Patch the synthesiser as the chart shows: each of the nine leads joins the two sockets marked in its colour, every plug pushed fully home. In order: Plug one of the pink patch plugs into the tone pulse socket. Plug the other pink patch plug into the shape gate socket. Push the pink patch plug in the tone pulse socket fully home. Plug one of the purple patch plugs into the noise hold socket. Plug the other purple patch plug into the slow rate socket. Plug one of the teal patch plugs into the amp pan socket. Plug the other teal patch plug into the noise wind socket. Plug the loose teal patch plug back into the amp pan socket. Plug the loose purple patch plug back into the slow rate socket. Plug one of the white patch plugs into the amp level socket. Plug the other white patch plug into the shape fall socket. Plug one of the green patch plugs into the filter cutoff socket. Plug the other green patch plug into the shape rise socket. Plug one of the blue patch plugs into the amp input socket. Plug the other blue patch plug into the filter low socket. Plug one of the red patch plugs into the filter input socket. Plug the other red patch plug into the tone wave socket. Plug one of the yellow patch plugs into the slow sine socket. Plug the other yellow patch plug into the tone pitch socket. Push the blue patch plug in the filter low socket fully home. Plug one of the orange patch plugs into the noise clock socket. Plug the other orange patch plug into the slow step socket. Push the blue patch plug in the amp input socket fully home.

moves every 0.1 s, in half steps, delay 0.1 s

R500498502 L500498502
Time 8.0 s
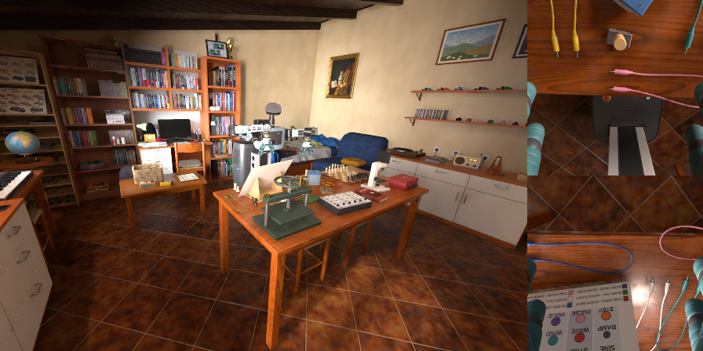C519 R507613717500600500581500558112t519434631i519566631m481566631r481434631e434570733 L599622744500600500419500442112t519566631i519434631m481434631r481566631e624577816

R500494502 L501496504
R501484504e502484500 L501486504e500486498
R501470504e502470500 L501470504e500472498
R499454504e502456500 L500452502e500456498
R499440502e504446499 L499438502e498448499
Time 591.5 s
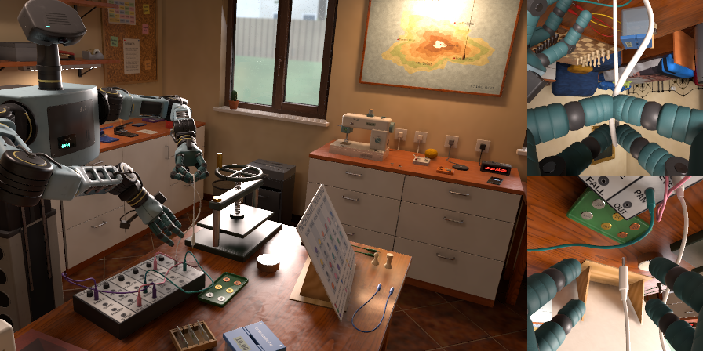C518 R443637530562577518472500596049t518468631i519532631m481532631r481468631e383573452 L453602548524550417596500528000t519504610i519494610m481494629r481507629e416570666

hold
hold
hold
hold
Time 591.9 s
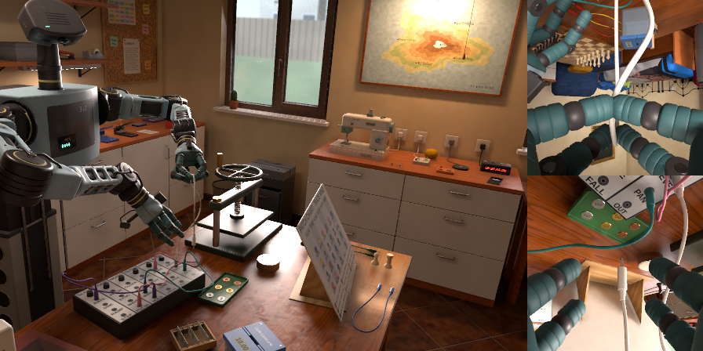C518 R443637530562577518472500596049t518468631i519532631m481532631r481468631e383573452 L453602548524550417596500528000t519504610i519494610m481494629r481507629e416570666

hold
R516506511t500502500i500498500m500498500r500502500
R532512520t500505500i500496500m500496500r500504500e530498527
R547512526502500501500t500509499i500487498m500487498r500513498e534500533
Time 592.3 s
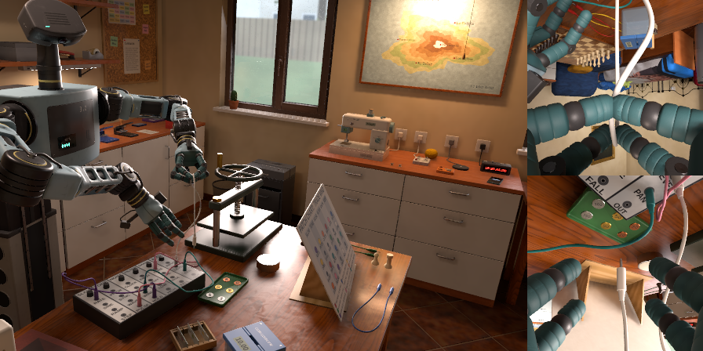C518 R443637531562577518472500596048t518468631i519532631m481532631r481468631e383573452 L453602548524550417596500528000t519504610i519494610m481494629r481507629e416570666

R552508523t500504500i500496500m500496500r500504500
R551504519t500504500i500496500m500495500r500504500
R548500516t500504499i500494499m500494499r500506499
R540498512t500516495i500475491m500475491r500524491
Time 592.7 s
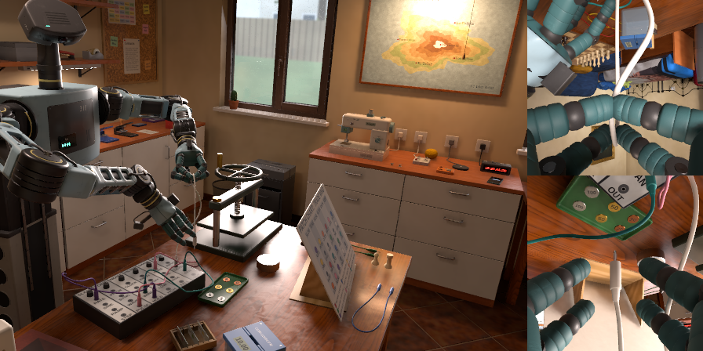C518 R452639535561577518472499596034t518475631i519525631m481525631r481475631e389573458 L453602548524550417596500528000t519504610i519494610m481494629r481507629e416570666

R533498509t500504500i500494499m500494499r500506499
R519498505t500513496i500482493m500481493r500518493
Rt500493503i500511504m500512504r500489504
Rm500512504r500489504
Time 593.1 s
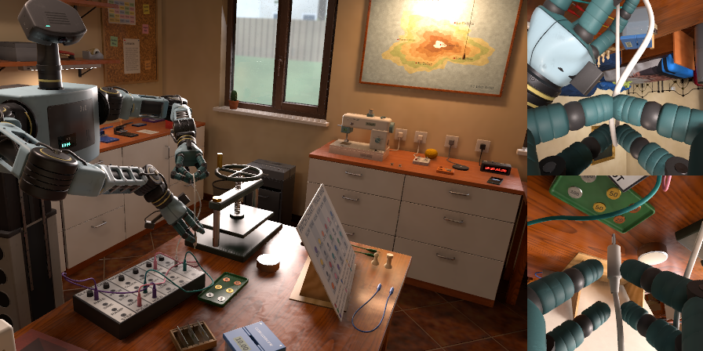C518 R458639536561577519472499596009t518485629i519511627m481510627r481489627e392573461 L453602548524550417596500528000t519504610i519494610m481494629r481507629e416570666

hold
Ri500507502
Rr500497501
hold
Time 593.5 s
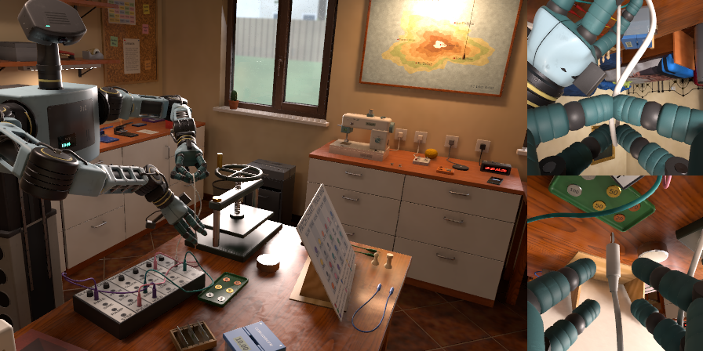C518 R459639537562577519472499596027t518478631i519521631m481521631r481479631e392573461 L453602548524550417596500528000t519504610i519494610m481494629r481507629e416570666

R502500499
R509502498
R513502499
hold
hold
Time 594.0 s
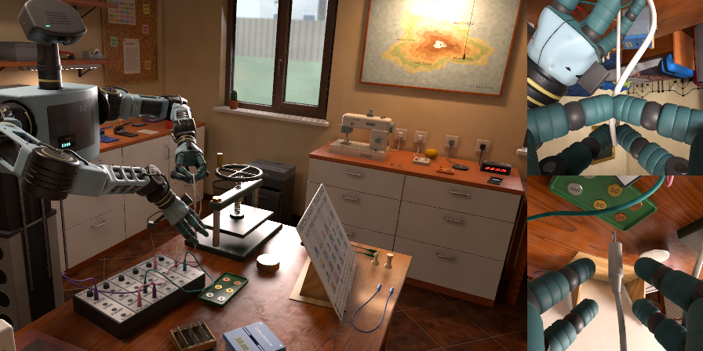C518 R460639536562577519472499596027t518478631i519522631m481522631r481478631e392574462 L453602548524550417596500528000t519504610i519494610m481494629r481507629e416570666

hold
hold
R496498499
hold
R496498501
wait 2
R496500499
hold
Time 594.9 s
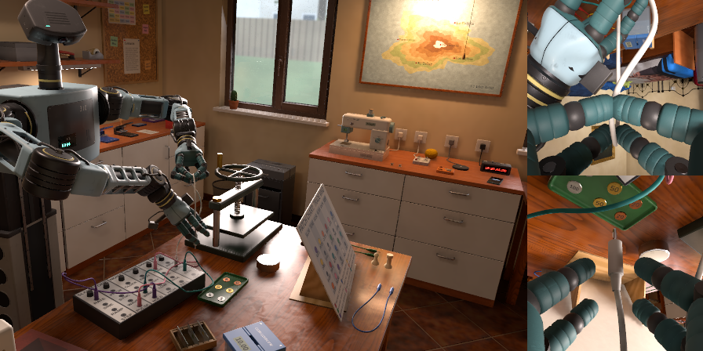C518 R460639537562577519472499596027t518478631i519522631m481522631r481478631e392574462 L453602548524550417596500528000t519504610i519494610m481494629r481507629e416570666

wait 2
Rt500505500i500496500m500495500r500505500
R498498499
Rt500505500i500496500m500495500r500505500
Rt500505500i500496500m500495500r500505500
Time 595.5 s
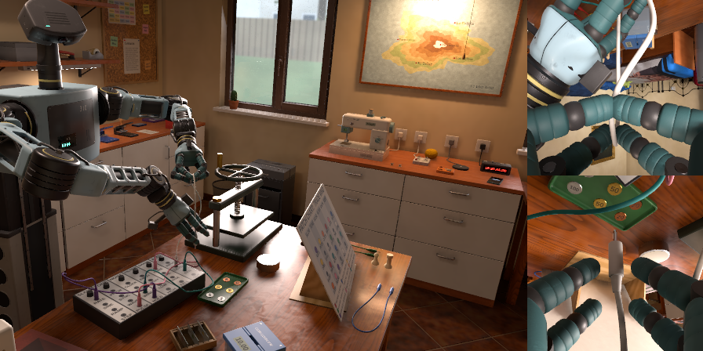C518 R460639537562577519472499596020t518482631i519519631m481518631r481482631e392574462 L453602548524550417596500528000t519504610i519494610m481494629r481507629e416570666

Rt500505500i500496500m500495500r500505500
Rt500505500i500496500m500495500r500505500
Rt500505500i500496500m500495500r500505500
Rt500505500i500496500m500495500r500505500
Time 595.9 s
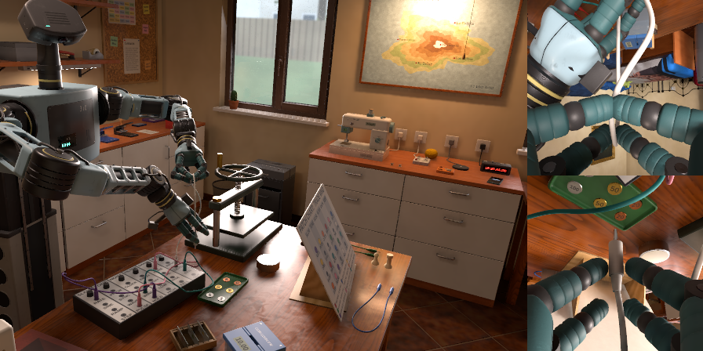C518 R460639537562577519472499596010t518488631i519515631m481513631r481487631e392574462 L453602548524550417596500528000t519504610i519494610m481494629r481507629e416570666

Rt500501500i500501500m500495500r500505500
Rm500495500r500505500
Rm500495500r500505500
Rt500507497i500489496m500493496r500508496
Rt500513494i500480492m500485491r500516491
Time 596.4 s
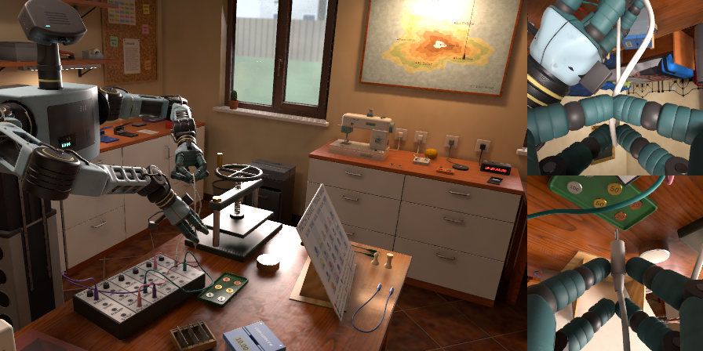C518 R460639537562577519472499596009t518490631i519515631m481507631r481493632e392574462 L453602548524550417596500528000t519504610i519494610m481494629r481507629e416570666

Rt500517492i500475488m500478486r500522486
hold
Rm500480488r500520488
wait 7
L494500498
R491500493 L491500493
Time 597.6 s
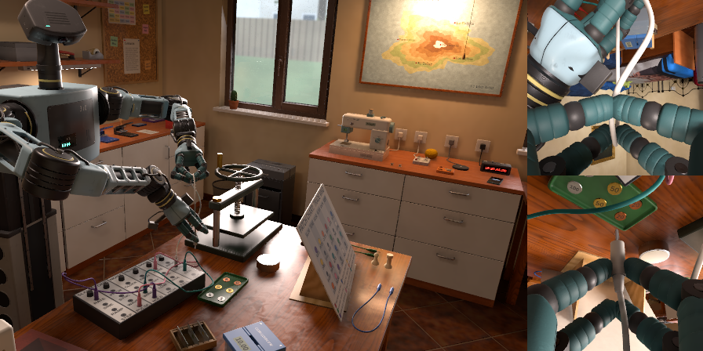C518 R460639537562577519472499596005t518492630i519513630m481505630r481495630e392574462 L453602548524550417596500528000t519504610i519494610m481494629r481507629e416570666

R473500478501502496500 L471504477
R453504460504502495500 L453510460e522512475
R447520452504504495500 L447528454
R454540458504502495500 L452548457
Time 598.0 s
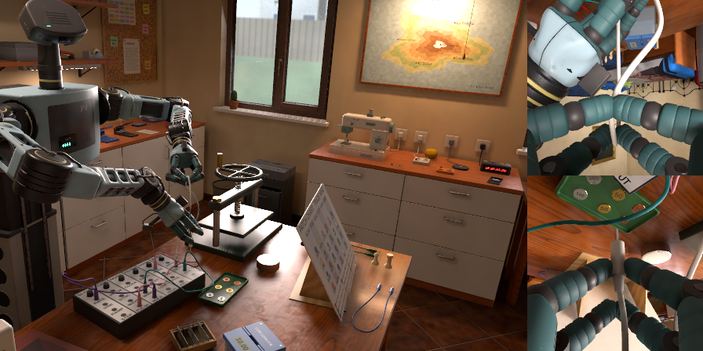C518 R456640533563575519473499596005t518492630i519513630m481505630r481495630e389574459 L449603544524550417596500528000t519504610i519494610m481494629r481507629e418571665

R470566475 L468570474
R484580489 L484582489
R492582498e498542514 L494582498
R494574500e501536517 L498574501
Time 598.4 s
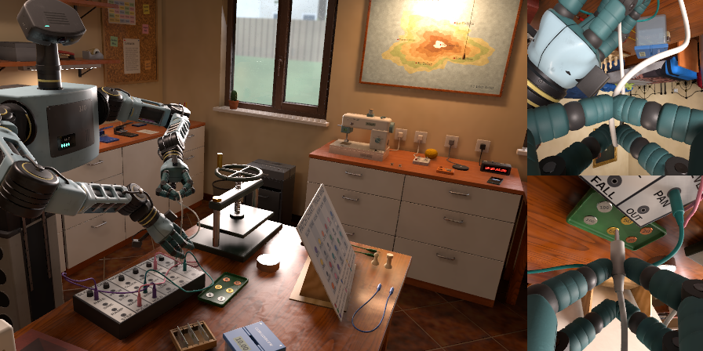C518 R451651528565574519473498596005t518492630i519513630m481505630r481495630e384580455 L444615539524550417596500528000t519503610i519494610m481494629r481507629e420578661

R494556498 L496556501
R494538498 L496538501
R494520498 L498520501
hold
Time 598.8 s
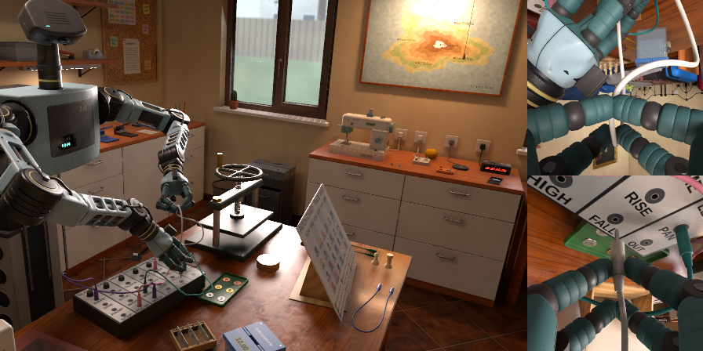C518 R451660528565574519473498596005t518492630i519513630m481505630r481495630e384585457 L444624539524550417596500528000t519503610i519493610m481494629r481507629e418584660

hold
L498500499
hold
hold
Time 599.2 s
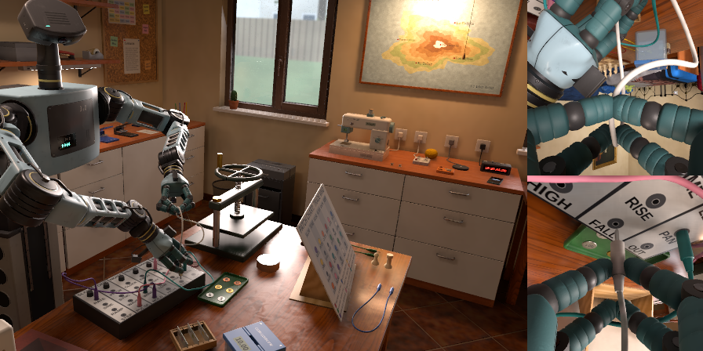C518 R451661528565574519473498596005t518492630i519513630m481505630r481495630e383586457 L444625540524550417596500528000t519503610i519493610m481494629r481507629e418584660

hold
R502502499499502502500 L498500499
R506506500499504504500 L498502499
R506506500 L498506499
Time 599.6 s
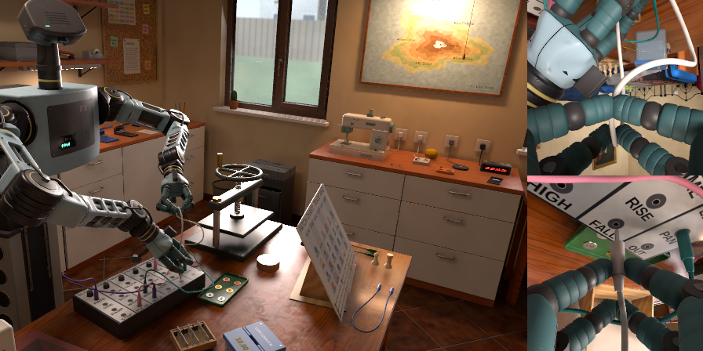C518 R451661528564574519474498596005t518492630i519513630m481505630r481495630e383586457 L444625539524550417596500528000t519503610i519493610m481494629r481507629e418584660

R502506501 L498506501
R498508499 L498508501
R496510499 L496510501
R498512499 L496512499
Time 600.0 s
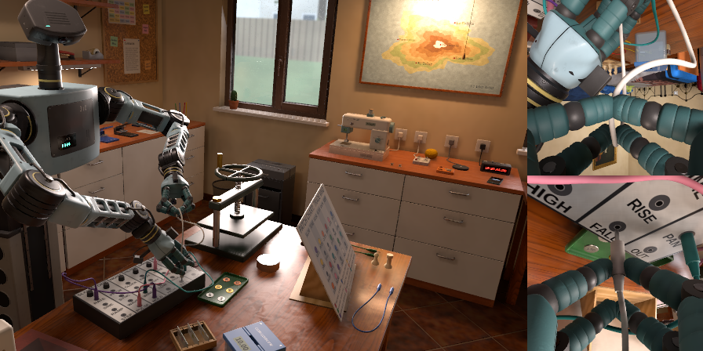C518 R452662528563575518475498597005t518492630i519513630m481505630r481495630e384586458 L444626540524550417596500528000t519503610i519493610m481494629r481507629e418585659

R498512499 L498512499
L498508499
hold
hold
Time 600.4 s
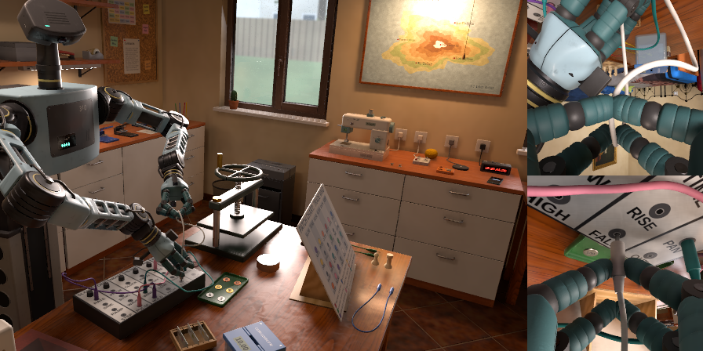C518 R452664528563575518475498597005t518492630i519513630m481505630r481495630e384587459 L444628540524550417596500528000t519503610i519493610m481494629r481507629e418586659

hold
R499504498t501518490i500472484m500476484r500524484
R499506498t501525484i500462474m500466473r500533473 L498502499
R499508498500500500500t501526483i500461473m500465472r500534472 L498504499
R500510500i500461472r500534472 L498506499
R498512499t500525484 L498506499
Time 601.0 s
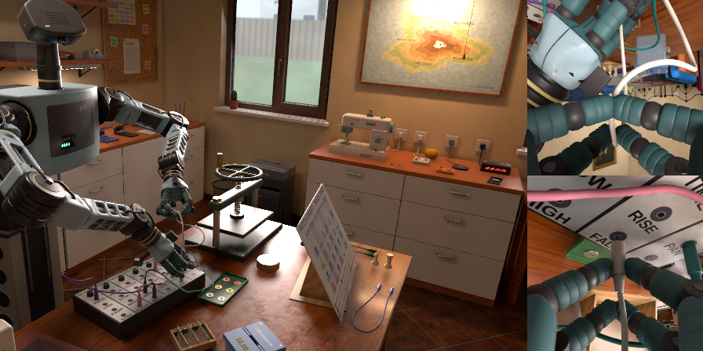C518 R452664528563575518475498597004t519493630i519513630m481505630r481496630e384587459 L444629540524550417596500528000t519503610i519493610m481494629r481507629e417586659

R498516499 L498506499
R499520498
R499522498
hold
